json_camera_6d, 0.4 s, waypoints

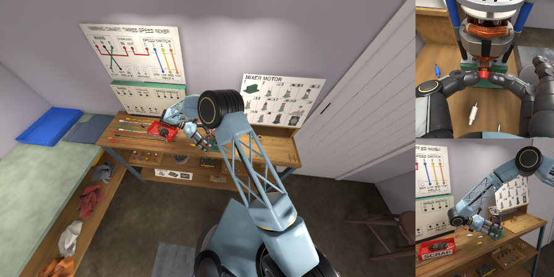R 6 -20 911, 87 35 35, -9 80 -59, 13, tips 0 -21 157, 30 96 176, 0 16 160, -30 94 176. Camera 807, 0 -58 -81
{"arm": {"position": [0.006, -0.020, 0.911], "rotation": [0.488, -0.477, -0.731, -0.093, 0.804, -0.587], "gripper": 0.013, "thumb": [0.000, -0.021, 0.157], "index": [0.030, 0.096, 0.176], "middle": [0.000, 0.016, 0.160], "ring": [-0.030, 0.094, 0.176]}}

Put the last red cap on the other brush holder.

{"arm": {"position": [0.007, -0.021, 0.909], "rotation": [0.618, -0.414, -0.668, -0.091, 0.807, -0.584], "gripper": 0.000, "thumb": [0.000, -0.018, 0.155], "index": [0.030, 0.096, 0.176], "middle": [0.000, 0.009, 0.156], "ring": [-0.030, 0.094, 0.176]}}
